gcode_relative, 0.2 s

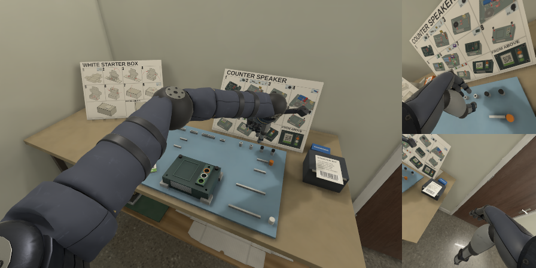R 500 -305 312, 0 0 -100, 100 0 0, 96, tips 15 -12 123, 21 106 124, 4 106 125, -13 107 122, -28 104 102. L 745 177 98, -1 1 -100, -86 -51 1, 12, tips 15 -28 124, 15 -66 126, 6 -43 74, -10 -40 66, -21 -39 59. Base. Head 33 37. Camera 123 47 558, 67 43 -60, 54 -84 0

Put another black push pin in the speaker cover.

T2 G91 G1 X13.7 Y-11.8 Z-9.5 A-0.3 B-0.1 C-1.1 S12.9
